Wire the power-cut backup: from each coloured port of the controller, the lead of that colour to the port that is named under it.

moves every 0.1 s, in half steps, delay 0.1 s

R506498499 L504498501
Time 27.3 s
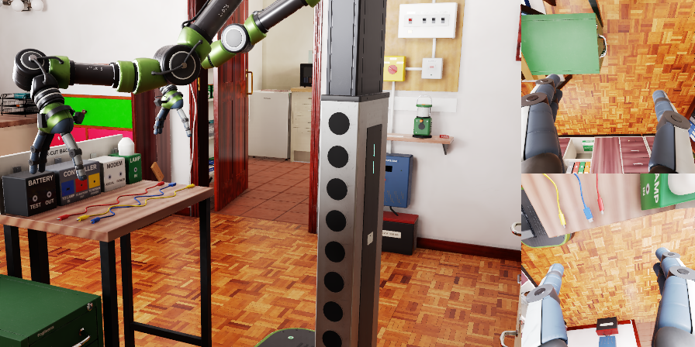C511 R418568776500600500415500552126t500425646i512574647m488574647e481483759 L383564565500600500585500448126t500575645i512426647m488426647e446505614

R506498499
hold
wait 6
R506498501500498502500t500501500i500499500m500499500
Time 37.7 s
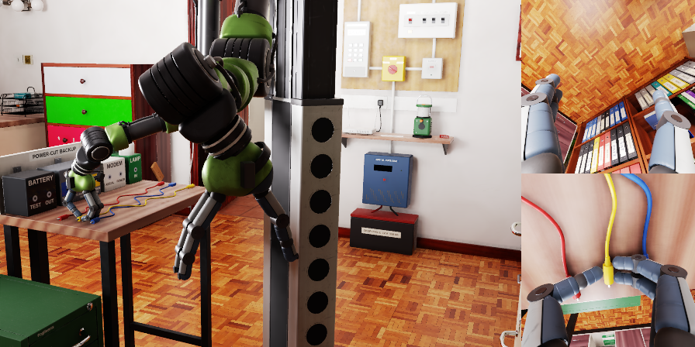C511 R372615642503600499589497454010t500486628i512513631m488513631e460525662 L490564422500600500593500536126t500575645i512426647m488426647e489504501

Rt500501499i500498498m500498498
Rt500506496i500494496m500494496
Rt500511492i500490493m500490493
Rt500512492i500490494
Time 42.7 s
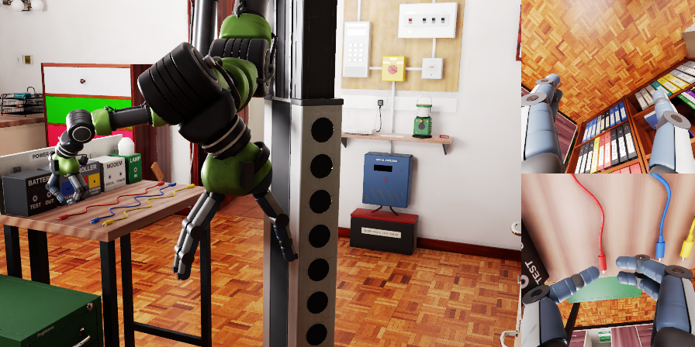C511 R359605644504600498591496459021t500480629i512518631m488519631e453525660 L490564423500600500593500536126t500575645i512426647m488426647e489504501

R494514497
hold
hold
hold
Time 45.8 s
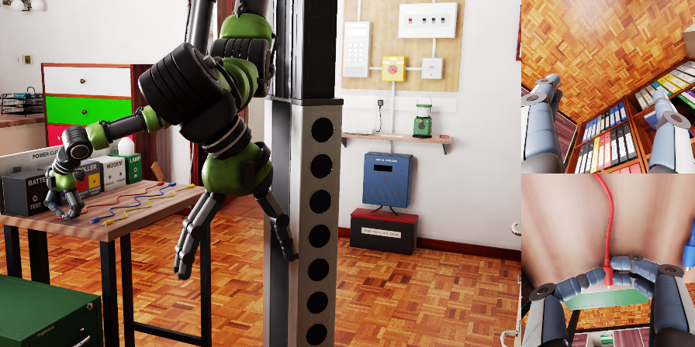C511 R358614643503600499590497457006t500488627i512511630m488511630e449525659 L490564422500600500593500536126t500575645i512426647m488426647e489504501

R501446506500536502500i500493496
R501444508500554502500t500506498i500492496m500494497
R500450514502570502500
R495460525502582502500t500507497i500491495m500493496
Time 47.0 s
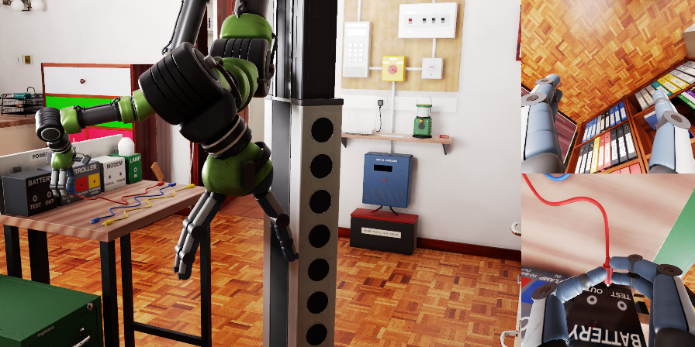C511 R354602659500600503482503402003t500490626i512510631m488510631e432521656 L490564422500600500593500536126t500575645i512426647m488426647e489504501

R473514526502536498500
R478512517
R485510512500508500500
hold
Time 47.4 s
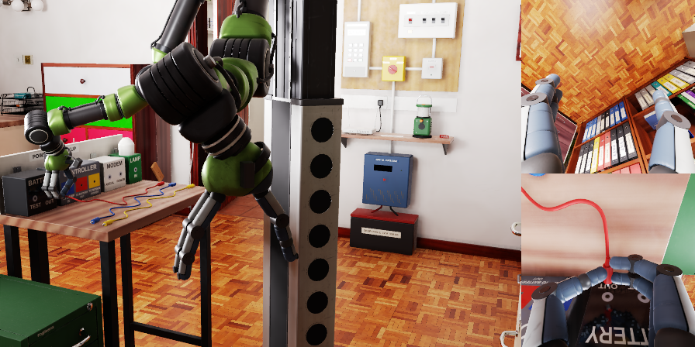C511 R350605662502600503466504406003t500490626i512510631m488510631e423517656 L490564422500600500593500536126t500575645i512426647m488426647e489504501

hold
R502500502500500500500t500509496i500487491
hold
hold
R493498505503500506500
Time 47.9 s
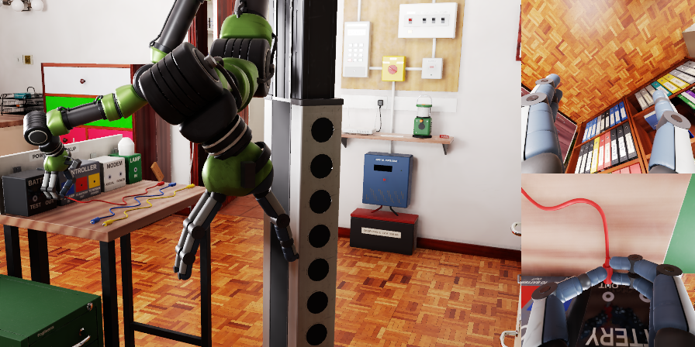C511 R350605662501600503466504406003t500490627i512510631m488510631e422517656 L490564422500600500593500536126t500575645i512426647m488426647e489504501

R485494508503500512500
R481494508
R481496510
R483498510
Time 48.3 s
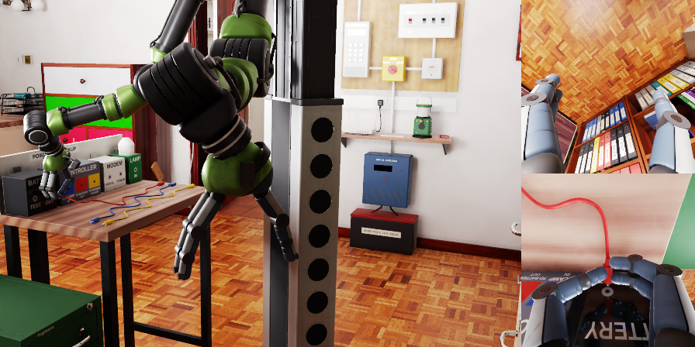C511 R347604663497600505466503406003t500490627i512510631m488510631e422517656 L490564422500600500593500536126t500575645i512426647m488426647e489504501

R485500510
R487498508
R489498507500500502500
hold
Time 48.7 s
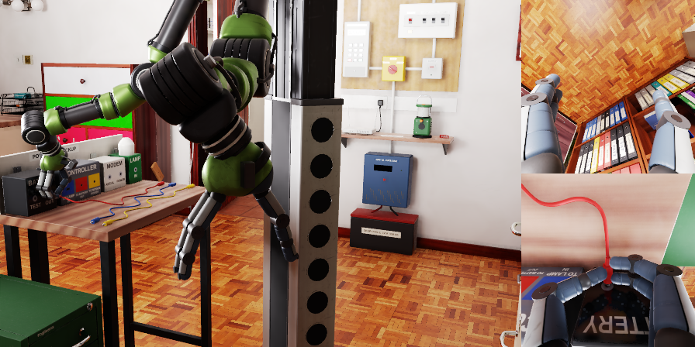C511 R345604664497600505466504406003t500490627i512510631m488510630e420516656 L490564422500600500593500536126t500575645i512426647m488426647e489504501

R491498507
Rt500509497i500486490
hold
hold
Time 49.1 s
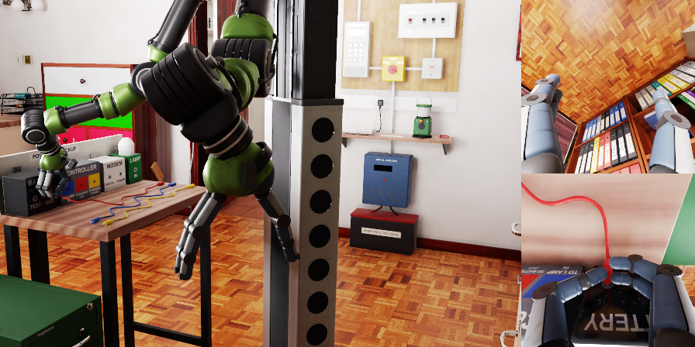C511 R345604664496600505466504406003t500490627i512511631m488510630e420516656 L490564422500600500593500536126t500575645i512426647m488426647e489504501

hold
R489498505
R485498508
R475496511
R470494516
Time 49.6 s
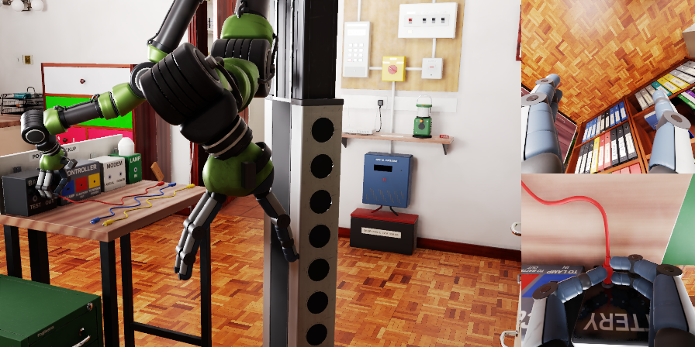C511 R344604665496600505466504406003t500490627i512511631m488510631e419516656 L490564422500600500593500536126t500575645i512426647m488426647e489504501

R468494516t500511493i500488493
hold
R483498508
R492500503
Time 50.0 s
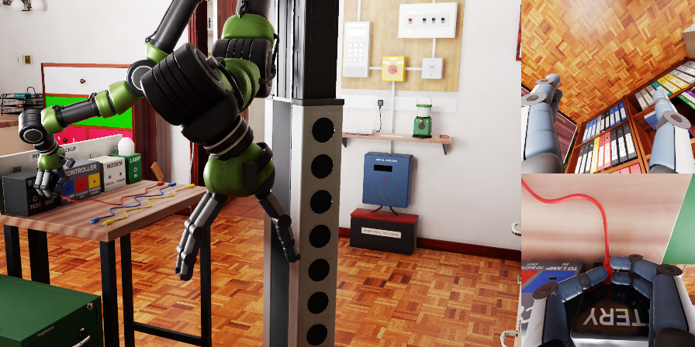C511 R343604665497600505466504406004t500490627i512511631m488511631e417515657 L490564422500600500593500536126t500575645i512426647m488426647e489504501

R498502500
R502502498
hold
R502502500
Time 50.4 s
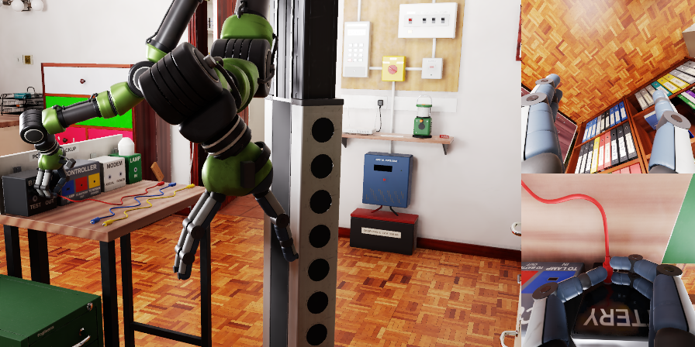C511 R343604665496600505466503406003t500490627i512511631m488511631e419516657 L490564423500600500593500536126t500575645i512426647m488426647e489504501

hold
hold
hold
hold
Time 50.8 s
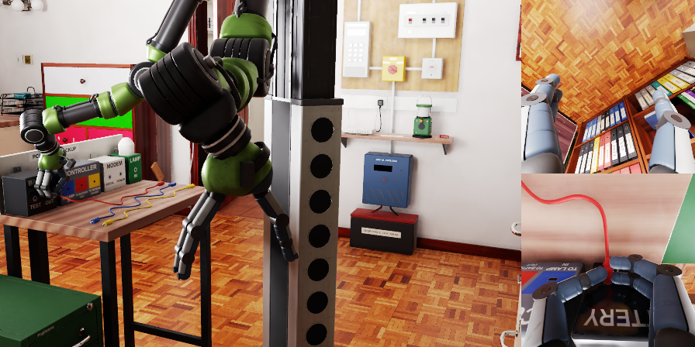C511 R343604665496600505466503406003t500490627i512511631m488511631e419516657 L490564423500600500593500536126t500575645i512426647m488426647e489504501

Rt500506497i500494497m500494497
Rt500499500i500499500m500499500
Rt500498500i500501500m500502500
Rt500497500i500503500m500503500
Rt500497500i500505500m500505500
Rt500493501i500509499m500507500
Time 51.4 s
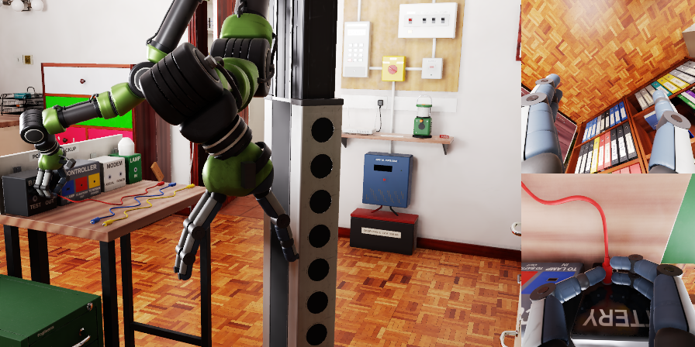C511 R343604665496600505466503406008t500488627i512512632m488512631e419516656 L490564422500600500593500536126t500575645i512426647m488426647e489504501

Rt500491502i500507499
Rt500491502i500504499
Rt500497502
Rt500500501
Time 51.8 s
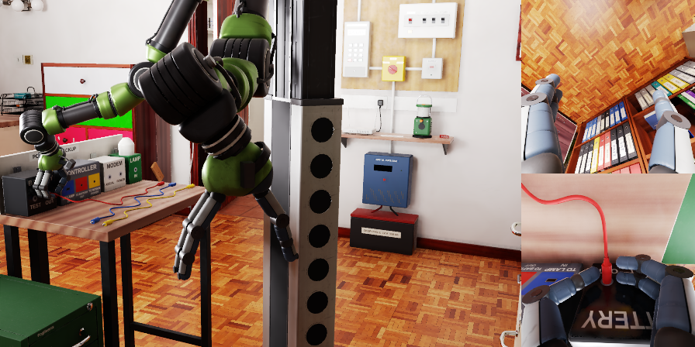C511 R343604665496600505466503406023t500479629i512519631m488518631e419516656 L490564422500600500593500536126t500575645i512426647m488426647e489504501

R502494502
R504486501
R512474500t500501500
R524462501
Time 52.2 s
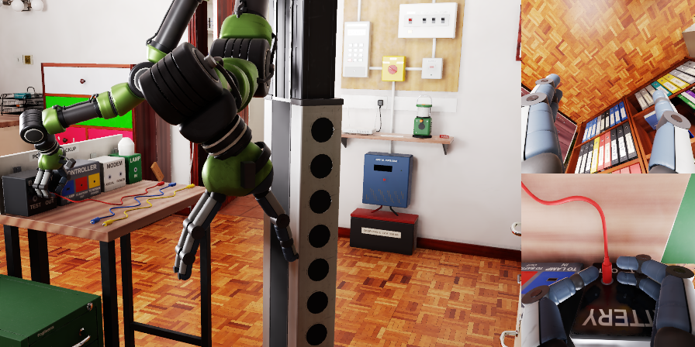C511 R343603665496600505466503406022t500480629i512519631m488518631e420516657 L490564422500600500593500536126t500575645i512426647m488426647e489504501

R543458519500508500500
R563462549500522500500
R579474583498538498500
R589490612496554499500
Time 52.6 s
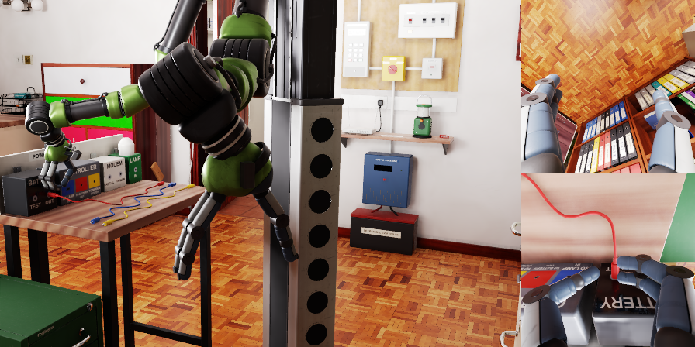C511 R351596669496600505459503409021t500480629i512519631m488518631e431521660 L490564422500600500593500536126t500575645i512426647m488426647e489504501

R593500628494564501500
R593506631492572503500
R591506632491574507500
R589506630489578509500
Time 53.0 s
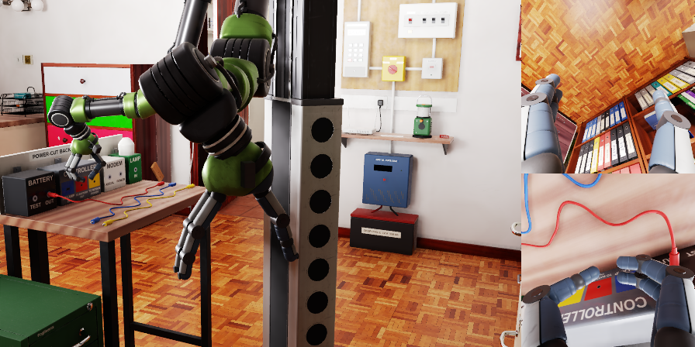C511 R366596690496600502428499430021t500480629i512519631m488518631e440523665 L490564423500600500593500536126t500575645i512426647m488426647e489504501

R591506628489578511500
R590506626492580513500
R590506626494578513500
R591506628497578510500
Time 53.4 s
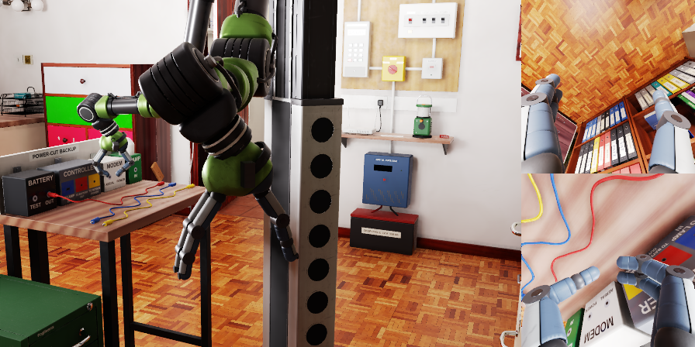C511 R381597712489599499405489470021t500480629i512519631m488518631e446524669 L490564423500600500593500536126t500575645i512426647m488426647e489504501

R591508630497576506500
R591508632499574504500
R589510628498568500500
R582516621497560492500
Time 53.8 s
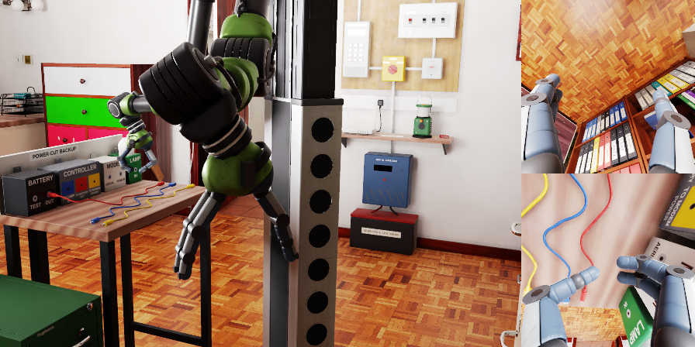C511 R396598734485599503402485515021t500480629i512519631m488518631e446523676 L490564423500600500593500536126t500575645i512426647m488426647e489504501

R567526602496546486500
R550536578494530481500
R531538553494516483500
R518532532
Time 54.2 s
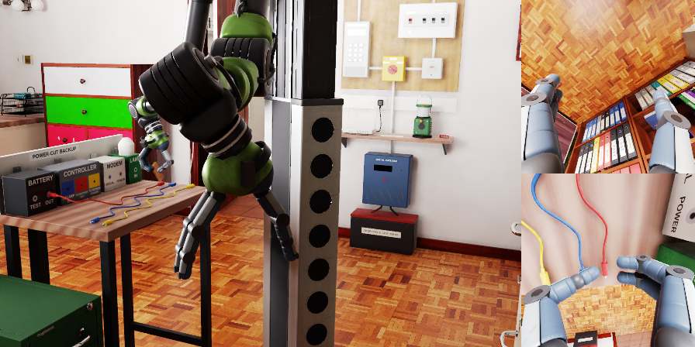C511 R407603750493600502408493540021t500480629i512519631m488518631e440519690 L490564423500600500593500536126t500575645i512426647m488426647e489504501

R510520517
R505510505
hold
hold
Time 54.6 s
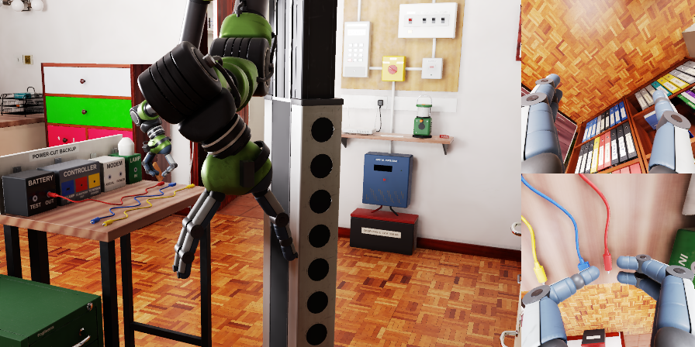C511 R408607753497600502409496541021t500480629i512519631m488518631e439517694 L490564423500600500593500536126t500575645i512426647m488426647e489504501

hold
hold
hold
R500516500
R500530500500498500500
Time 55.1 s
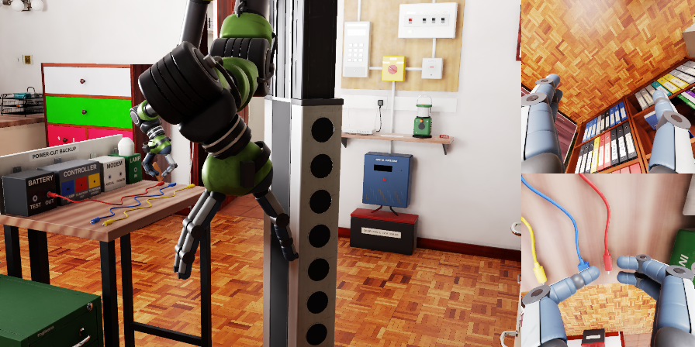C511 R408607753497600502409496541021t500480629i512519631m488518631e438517694 L490564423500600500593500536126t500575645i512426647m488426647e489504501

R500540498
R498540500500498500500
R500536502
R500528502
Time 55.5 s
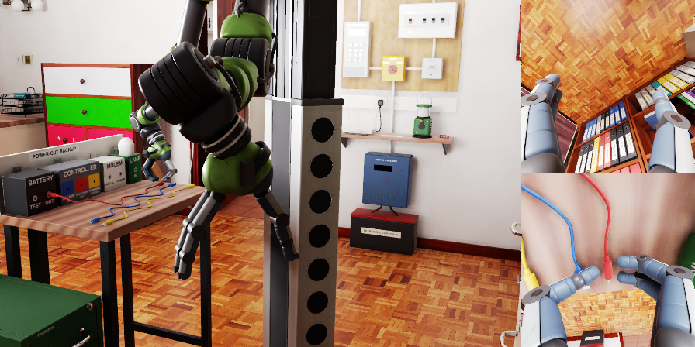C511 R408613753497600502408497540021t500480629i512519631m488518631e436515697 L490564423500600500593500536126t500575645i512426647m488426647e489504501

R502516502
hold
hold
hold
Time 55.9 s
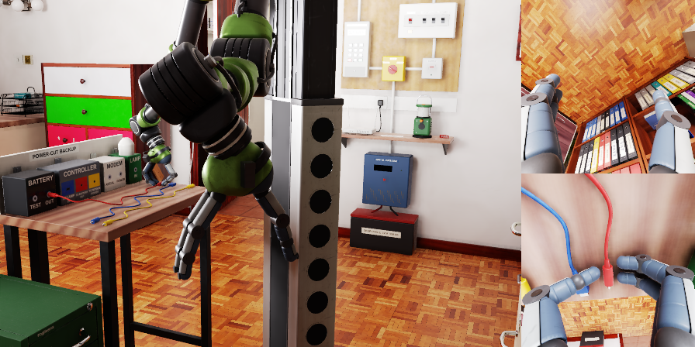C511 R408615753497600502408497540020t500482628i512519631m488518631e435514699 L490564422500600500593500536126t500575645i512426647m488426647e489504501

Rt500498502
Rt500498503
Rt500503502i500495500m500495500
hold
Rt500504501i500495500m500495500
Rt500504501i500495500m500495500
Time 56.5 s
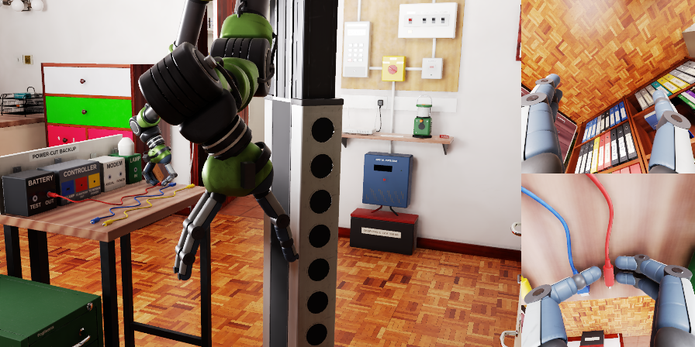C511 R408615753497600501408497540014t500484628i512515631m488515631e435514699 L490564422500600500593500536126t500575645i512426647m488426647e489504501

Rt500504501i500495500m500495500
Ri500495500m500498500
Rt500498501i500495500m500500499
Rt500501500i500498499m500497498
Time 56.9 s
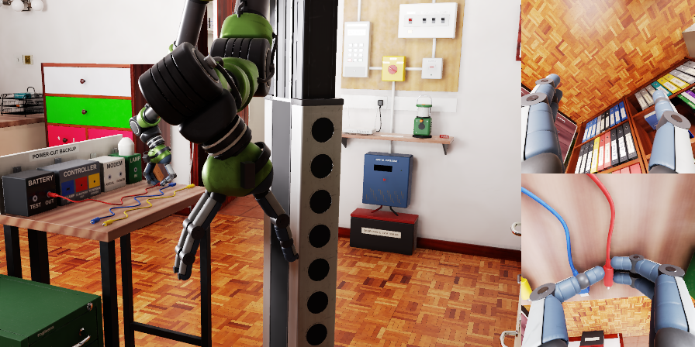C511 R408615753497600502408497540008t500487628i512511631m488512631e435514699 L490564422500600500593500536126t500575645i512426647m488426647e489504501

Rt500507496i500495496m500492496
Rt500512493i500492494m500488494
R500498500t500513492i500491494m500488494
R500482500i500490495
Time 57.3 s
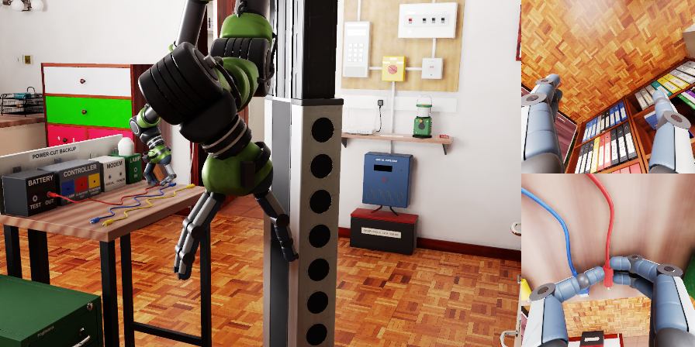C511 R408616753497600502408497540005t500488627i512510630m488511630e435514699 L490564423500600500593500536126t500575645i512426647m488426647e489504501

R498460496500494500500
R495436491500484500500
R484430470500468500500i500490494m500488493
R469436443500452498500
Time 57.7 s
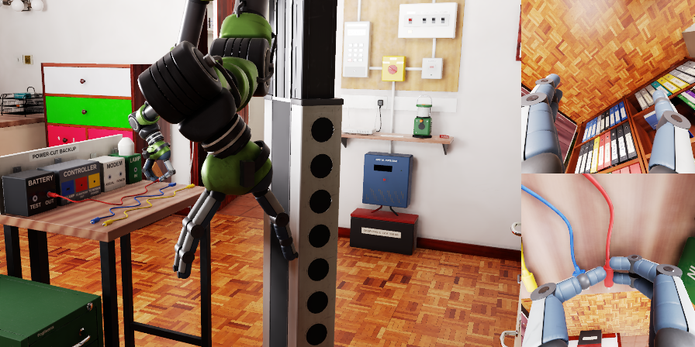C511 R407609752497600501406496535005t500489627i512510630m488511631e438518691 L490563423500600500593500536126t500575645i512426647m488426647e489504501

R451454415500436496500
R439474399500422496500
R434490389500414496500
R433498385500408496500
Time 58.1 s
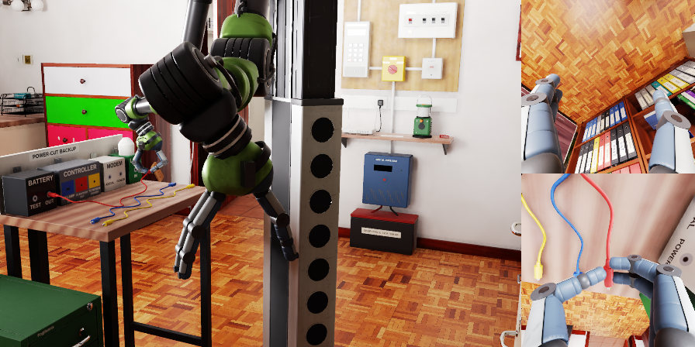C511 R397601735499600501400499491005t500489627i512510630m488511631e442522678 L490564423500600500593500536126t500575645i512426647m488426647e489504501

R435500385500408496500
R436502387500408496500
R434502387500408498500
R431502386502408498500
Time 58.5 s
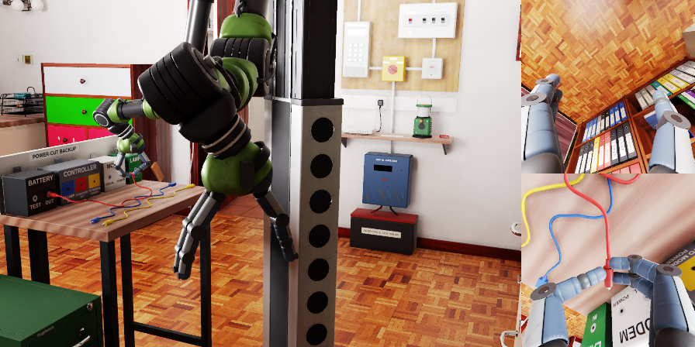C511 R386601716501600501420502440005t500489627i512510630m488511631e446524669 L490564423500600500593500536126t500575645i512426647m488426647e489504501

R429500386502414498500
R430502392502424500500
R433506412500438500500
R435514444500456500500
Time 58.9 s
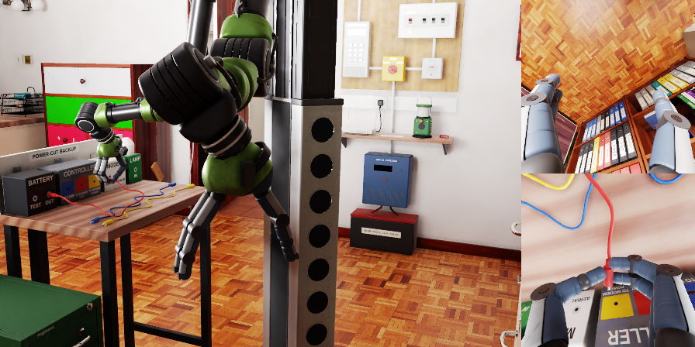C511 R375602699502600503452504413005t500489627i512510630m488511631e447524664 L490564422500600500593500536126t500575645i512426647m488426647e489504501

R442516473498474500500
R459516495
R478512503
hold
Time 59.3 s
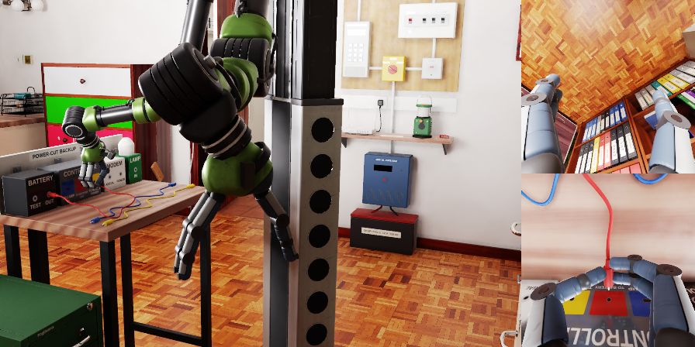C511 R366604693502600503466504406005t500489627i512510630m488511631e441523665 L490564422500600500593500536126t500575645i512426647m488426647e489504501

R499502504500500502500
hold
hold
hold
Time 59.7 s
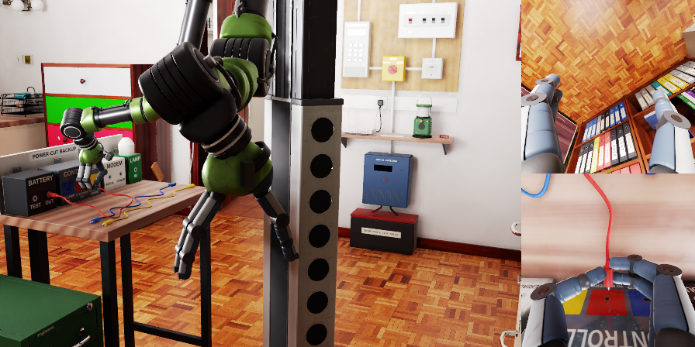C511 R366605694501600503466504406005t500489627i512510630m488511631e440523665 L490564423500600500593500536126t500575645i512426647m488426647e489504501

R489500509500502498500
R480500515500506498500
R474498515
R477500513
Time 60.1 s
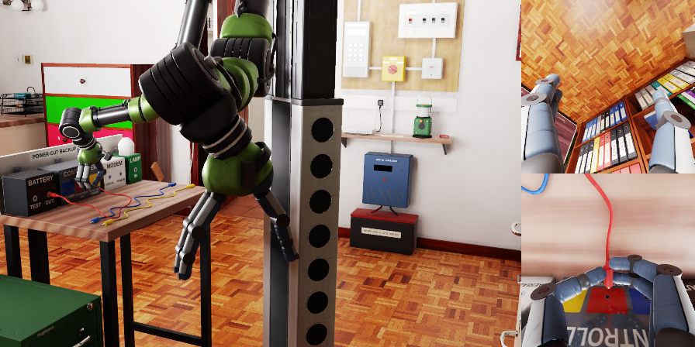C511 R363605695502600503465504407005t500489627i512510630m488511631e436522665 L490564422500600500593500536126t500575645i512426647m488426647e489504501

R481498510
R485498510
R485498512
R479496513
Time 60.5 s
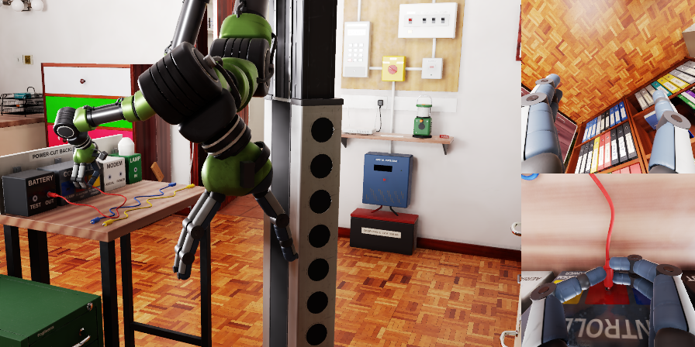C511 R360605696503600503464504407005t500489627i512510630m488511631e433521666 L490564422500600500593500536126t500575645i512426647m488426647e489504501

R472494516
R468494516
R466494516
hold
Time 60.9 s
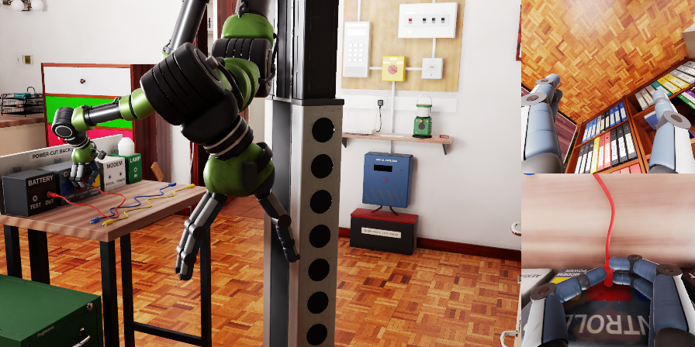C511 R358604697503600503464504407004t500489626i512510630m488511631e430520667 L490564422500600500593500536126t500575645i512426647m488426647e489504501

R483496508
R492498503
R498500500
R502500500498500500500
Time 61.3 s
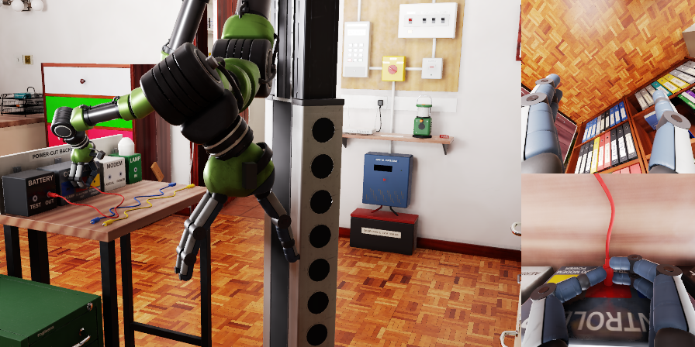C511 R359605697502600503464504407004t500489626i512510630m488511631e431521667 L490564422500600500593500536126t500575645i512426647m488426647e489504501

hold
hold
R500500500
hold
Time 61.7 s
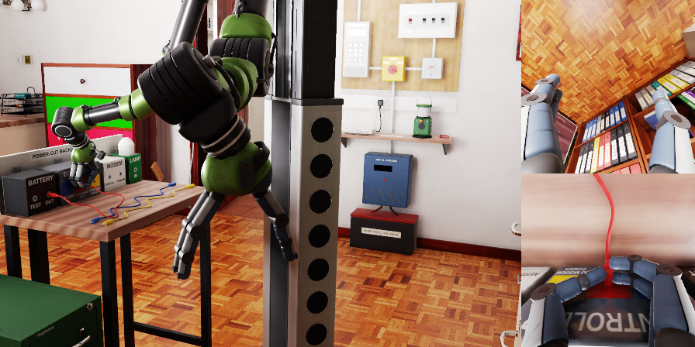C511 R359605697503600503464503407004t500489626i512510630m488511631e431521667 L490564423500600500593500536126t500575645i512426647m488426647e489504501

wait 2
Rt500509495i500492495m500490494
Rt500501499i500500498m500498497
Rt500492502i500508500m500507499
Rt500489503i500511500m500510500
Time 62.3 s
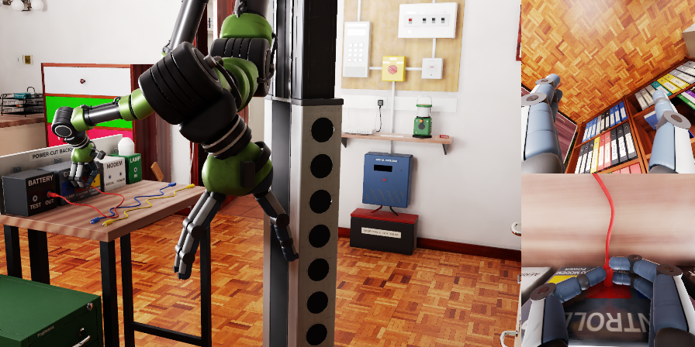C511 R359605697503600503464503407007t500487627i512511630m488512630e431521667 L490564423500600500593500536126t500575645i512426647m488426647e489504501

Rt500488503i500512501m500511500
Rt500492502i500507501m500506501
Rt500497500
hold
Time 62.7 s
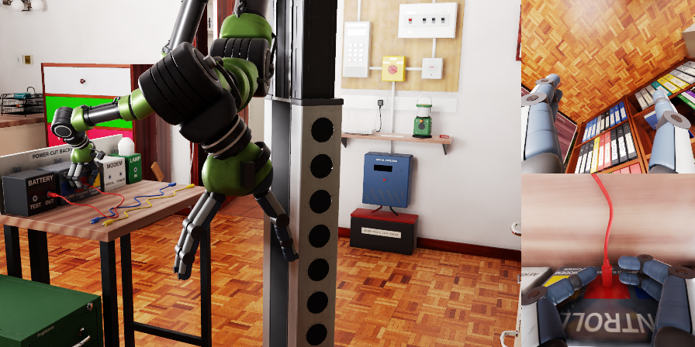C511 R358605697503600503464503407028t500476629i512522631m488522631e431521667 L490564422500600500593500536126t500575645i512426647m488426647e489504501

R502494502t500501500
R504486501
R512474499
R522464499
R541458509500508500500
